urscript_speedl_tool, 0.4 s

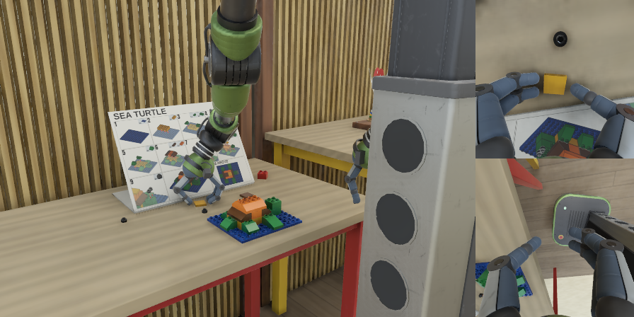R 308 361 888, 0 100 -1, 56 -1 -83, 42, tips 0 -30 145, 12 30 147, -12 29 146. L -115 434 1067, 0 100 0, -95 0 -31, 43, tips 0 31 129, 12 -29 131, -12 -30 131. Base. Camera 438, 0 27 96, 100 1 0

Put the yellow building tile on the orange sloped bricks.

speedl(in_tool([0.000, 0.000, 0.000, 0.00, 0.00, 0.00]), a=5) # right
rq_move(168) # right
set_thumb([0.000, 0.000, 0.000]) # right
set_index([0.000, 0.000, 0.000]) # right
set_middle([0.000, 0.000, 0.000]) # right
speedl(in_tool([0.000, 0.000, 0.001, 0.00, 0.00, 0.00]), a=5) # left
rq_move(168) # left
set_thumb([0.000, 0.000, 0.000]) # left
set_index([0.000, 0.000, 0.000]) # left
set_middle([0.000, 0.000, 0.000]) # left
set_base([0.000, 0.000, 0.000])
